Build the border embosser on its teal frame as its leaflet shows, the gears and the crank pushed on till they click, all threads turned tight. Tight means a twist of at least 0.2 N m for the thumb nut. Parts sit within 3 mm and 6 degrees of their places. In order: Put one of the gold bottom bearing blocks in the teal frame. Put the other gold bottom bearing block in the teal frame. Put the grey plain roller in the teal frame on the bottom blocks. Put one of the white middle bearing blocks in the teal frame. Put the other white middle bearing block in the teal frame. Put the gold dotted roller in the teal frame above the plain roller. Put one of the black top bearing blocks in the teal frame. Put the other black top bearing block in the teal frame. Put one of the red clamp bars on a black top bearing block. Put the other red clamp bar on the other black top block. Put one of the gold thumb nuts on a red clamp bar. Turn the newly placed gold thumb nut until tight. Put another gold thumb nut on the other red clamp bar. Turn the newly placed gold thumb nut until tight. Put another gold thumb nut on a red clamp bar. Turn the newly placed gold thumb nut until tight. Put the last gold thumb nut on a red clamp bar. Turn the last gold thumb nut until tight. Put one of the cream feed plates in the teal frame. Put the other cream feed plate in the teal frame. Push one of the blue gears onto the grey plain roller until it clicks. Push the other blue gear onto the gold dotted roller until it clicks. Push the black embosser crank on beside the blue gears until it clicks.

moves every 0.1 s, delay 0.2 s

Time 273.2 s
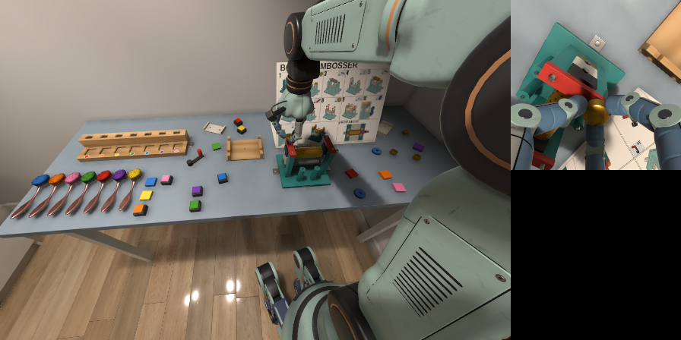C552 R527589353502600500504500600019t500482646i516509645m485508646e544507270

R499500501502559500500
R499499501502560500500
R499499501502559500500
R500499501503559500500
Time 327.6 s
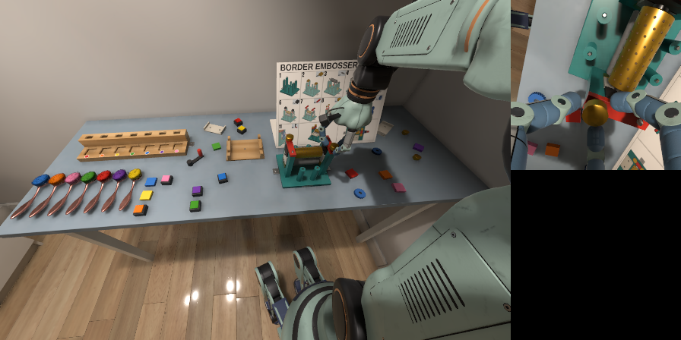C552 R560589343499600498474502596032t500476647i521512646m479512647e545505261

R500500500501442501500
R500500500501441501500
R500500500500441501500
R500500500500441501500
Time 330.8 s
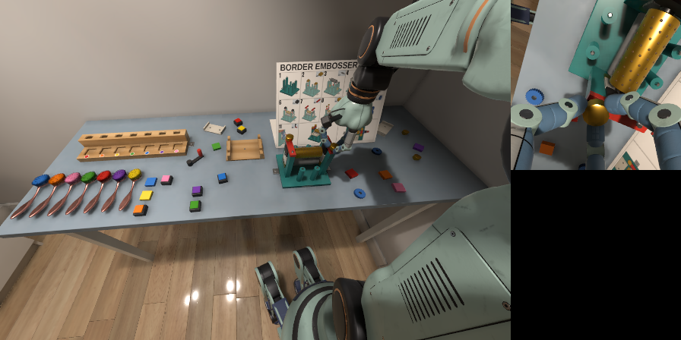C552 R560589343499600498533502594019t500482647i516509646m485508646e545505261

R499499501499559499500
R499499501499559498500
R499499501499560498500
R500499501500559499500
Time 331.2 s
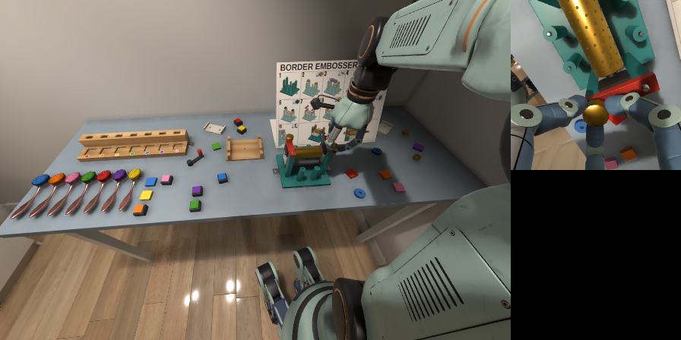C552 R560589343499600497590502544019t500482647i515509646m485508646e545505261

R500499501500559499500
R500499501499559498500
R500499501499560498500
R500499501500559499500
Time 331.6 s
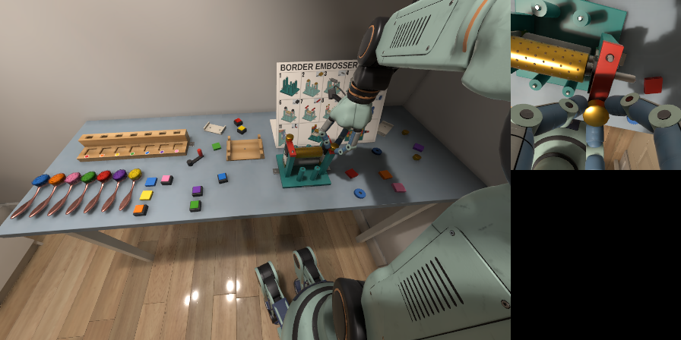C552 R560589343499600497585500447019t500483647i515510646m484508646e545505261

R500499500500559499500i486491492m516491491
R500499500499559498500
R500499500499546499500
R500499500500522499500
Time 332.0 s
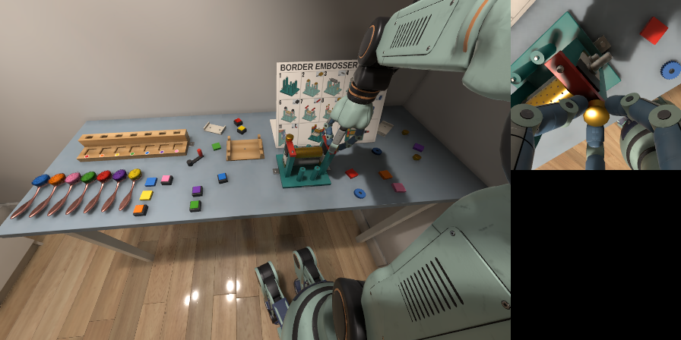C552 R560589343498600498515498401019t500483646i516509646m485508646e545505261

hold
hold
Rt500510495i489494494m512493493
Rt500503498i496498498m504498498
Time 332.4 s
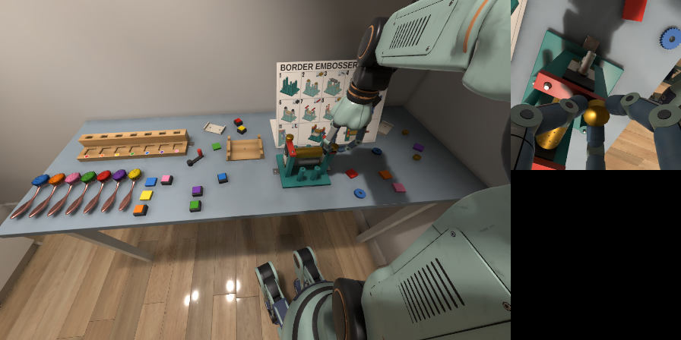C552 R560589343499600498504498400021t500482646i516510646m484509647e545505261

Rt500499500i501500500m499501500
Rt500497500i503501500m497501500
Rt500495500i504502500m496502500
Rt500494500i505503500m495503500
Ri503502500m497502500
Rt500498500
R500500500500496501500
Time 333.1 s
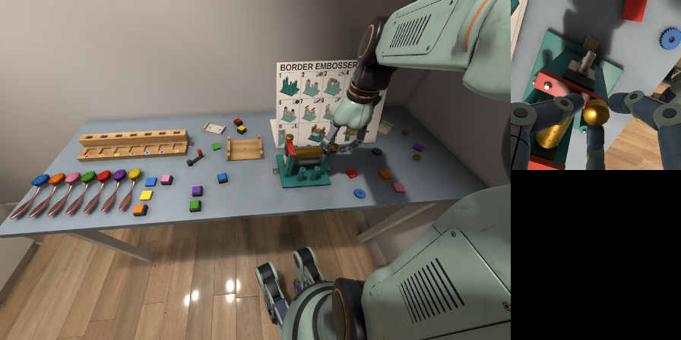C552 R560589343499600498504498400031t500476647i521512646m480511647e545505261

R500500500500476501500
R500500500500453501500
R500500500501443501500
R500500500501441502500
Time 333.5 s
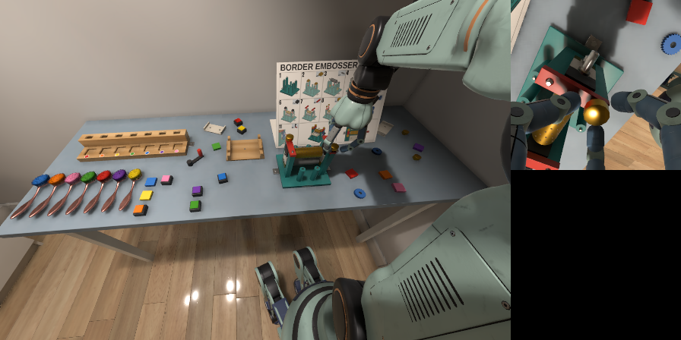C552 R560589343498600497539498408033t500475647i521513646m479512647e545505261

R500500500501440502500
R500500500501441501500
R500500500501440501500
R500500500500441501500
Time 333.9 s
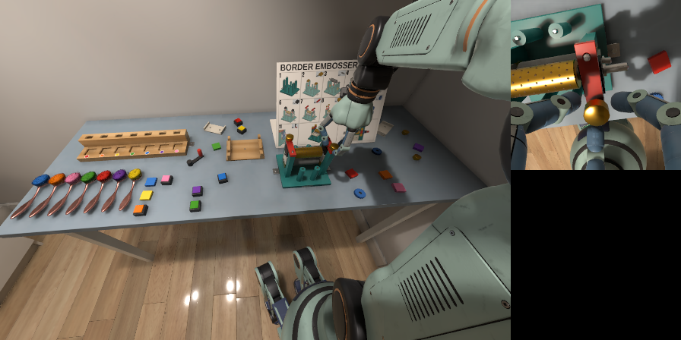C552 R560589343498600498593501463033t500475647i521513646m479512647e545505261

R500500500500441501500
R500500500501442502500
R500500500501441502500
R500500500501440502500
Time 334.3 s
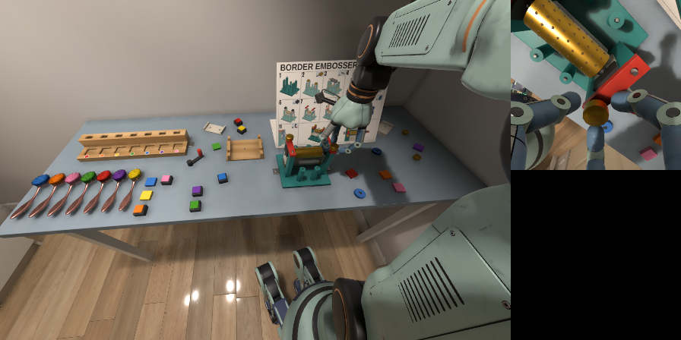C552 R560589343499600498587502549033t500475647i521513646m479512647e545505261

R500500500500441501500
R500500500500441501500
R500500500501441502500
R500500500501440502500
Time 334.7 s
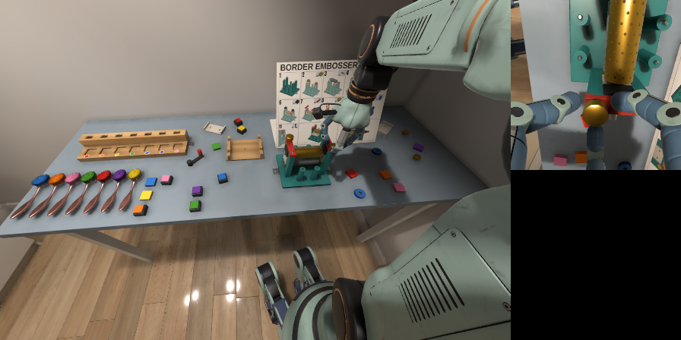C552 R560589343499600498517502599033t500475647i521513646m479512647e545505261

R500500500501441501500
R500500500501440501500
R500500500501440501500
R500500500500445501500t500505500i497498500m504498500
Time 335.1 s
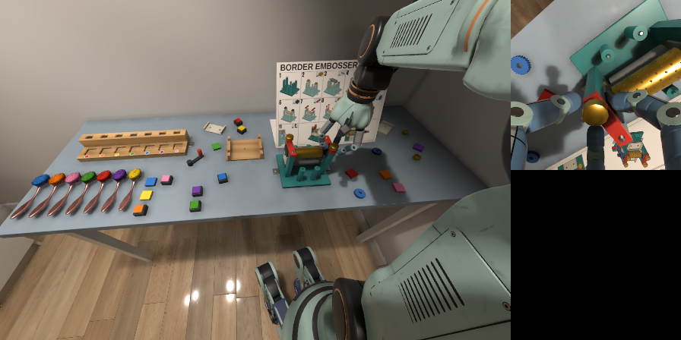C552 R560589343498600498425500567033t500475647i521513646m479512647e545505261

R500500500500466501500
Rt500505500m504498500
R500500500500498500500t500505500i497498500m505498500
Rt500501500i497498501m504498500
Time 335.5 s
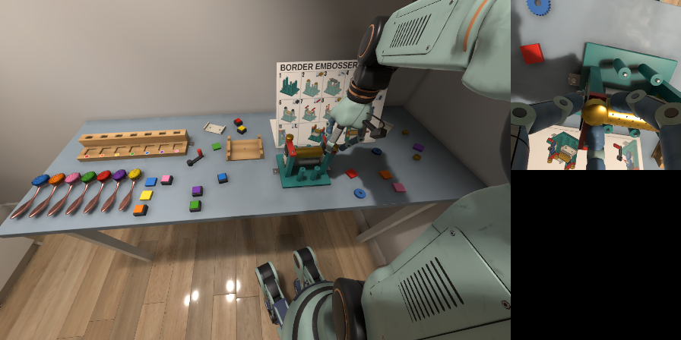C552 R560589343498600498402498519026t500480647i519511646m482510647e545505261

Ri497498501m505497500
Rt500499499i496498500m500500499
Rt500506498i495497497m506496497
Rt500514494i487492492m515492491
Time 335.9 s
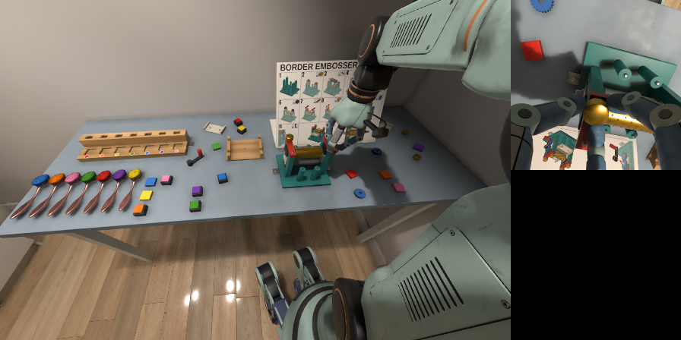C552 R560589343498600498402499519021t500481647i516509647m484509647e545505261

Rt500516493i484491490m519489489
R500500500500504500500
R500500500500522499500m517490490
R500500500500542499500
R500500500499552499500t500515493i483490490m517488489
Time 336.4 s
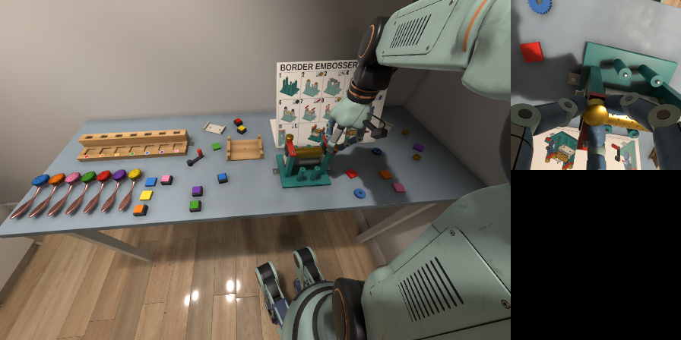C552 R560589343499600498405499532019t500482646i516509646m486509646e545505261

R500500500499553499500t500517492i481489489m520487488
R500500500499552499500t500519491i479488487m522486486
R500500500500553499500t500520490i478488486m522485485
R499500500499553499500
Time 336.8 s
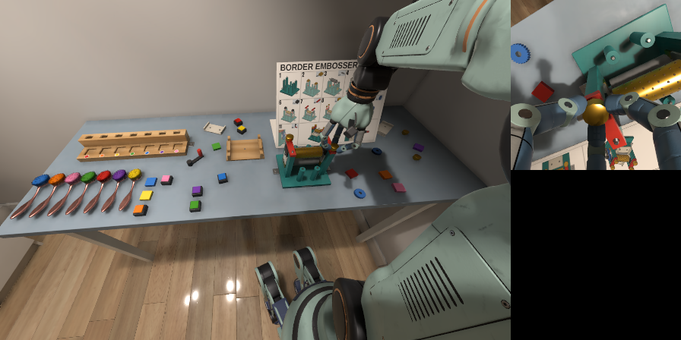C552 R560589343498600498465501594019t500482646i516508646m486509646e545505261

R499499500499553499500
R499499500499553499500
R499500500499554498500
R499500500499553498500
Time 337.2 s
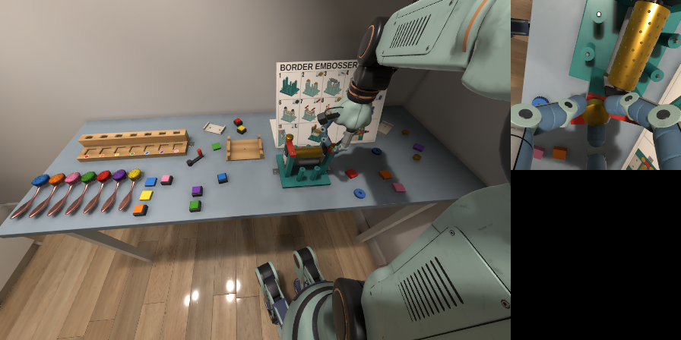C552 R560589343498600498534503594019t500482646i515509646m486509646e545505261

R499499500500554499500
R499499500500553499500
R499500501499553499500
R499500501499553499500
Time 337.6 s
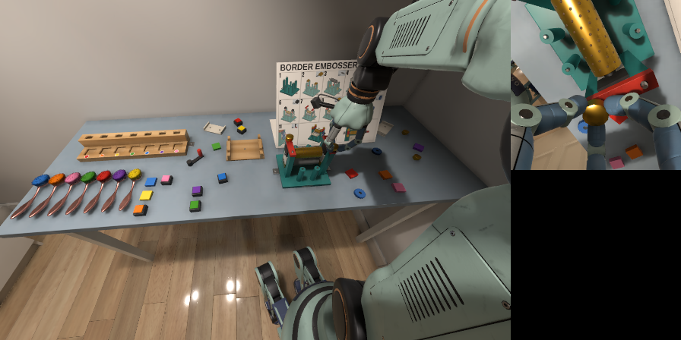C552 R560589343499600498591502541019t500482646i515509646m486509646e545505261

R499499501500553499500
R499499501500553498500m521483484
R500500501499550498500
R500500502499530499500i475491486m519480485
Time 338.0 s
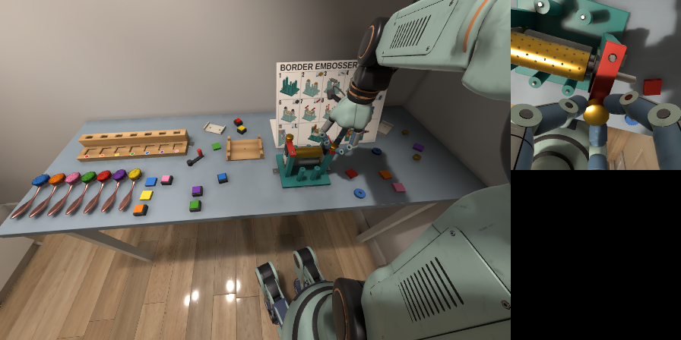C552 R560589343499600498589500454019t500483646i517506646m488512646e545505261

R500499501500511500500
Ri473496486m516476485
hold
Rt500514493i481493490m515483488
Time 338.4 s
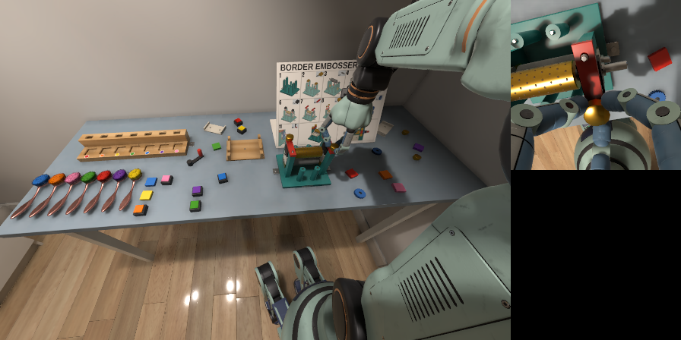C552 R560589343498600497579500439019t500483646i518504645m489513646e545505261

Rt500505498i493499497m505493497
Rt500499500i501500500m499501500
Rt500497500i502502500m497501500
Rt500495500i504503500m496502500
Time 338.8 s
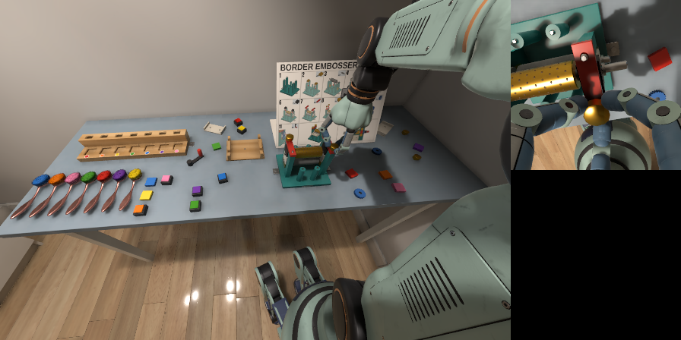C552 R560589343498600498579500439021t500482647i519504646m489514646e545505261

Rt500494500i504506501m492500500
Ri502505501m492498500
Rt500498500i500504501
R500500500500497500500i499503500m497498500
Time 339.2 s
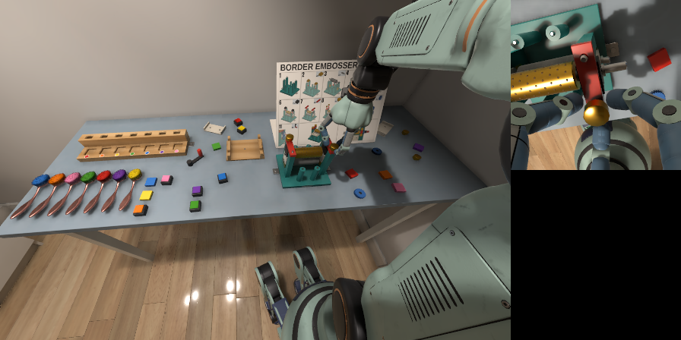C552 R560589343498600498579500439032t500476647i522509646m482515646e545505261

R500500500500483500500i499502500
R500500500500467501500
R500500500501459501500m500499500
R500500500501461501500t500505500i496498500m503497500
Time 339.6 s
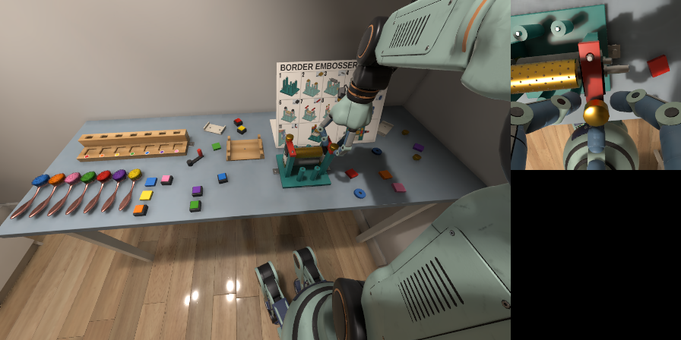C552 R560589343499600497592500461033t500475647i521512646m479513646e545505261

R500500500500476501500
Rt500505500i496498500m504498500
R500500500500499500500t500505500i496498500m504498500
R500500500t500505500i496498500m504498500
